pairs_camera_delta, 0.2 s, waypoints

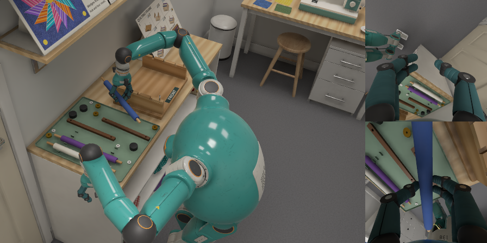R -291 -109 1827, -16 74 65, 80 -29 53, 21, tips 0 -20 145, 12 18 146, -12 18 146. L -305 270 1385, -8 71 70, -96 13 -24, 33, tips 0 26 145, 12 -25 146, -12 -25 146. Base. Camera 1403, 8 -71 -70

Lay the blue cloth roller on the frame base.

R: position x=+31 y=-21 z=+34 rotation rx=-0.2 ry=+7.1 rz=+5.7 grip=-15 thumb thumb_x=+0 thumb_y=+25 thumb_z=-12 index index_x=+0 index_y=-20 index_z=-9 middle middle_x=+0 middle_y=-18 middle_z=-7 | L: position x=+0 y=+0 z=+0 rotation rx=-0.1 ry=+0.0 rz=+0.0 grip=+1 thumb thumb_x=+0 thumb_y=+0 thumb_z=+0 index index_x=+0 index_y=-1 index_z=+0 middle middle_x=+0 middle_y=-1 middle_z=+0 | base forward=+0 left=+0 turn_left=+0.0
